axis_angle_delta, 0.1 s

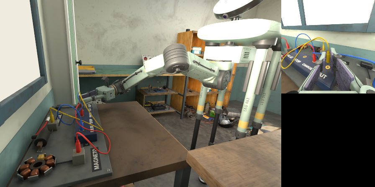R 890 -207 89, 94 32 -9, 32 -95 1, 10. Base. Camera 1020 451 310, -53 -80 -27, -84 54 5

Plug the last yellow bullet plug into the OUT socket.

position: 0.0 0.0 -0.2; gripper: 0.0
base: 0.0 0.0 0.0
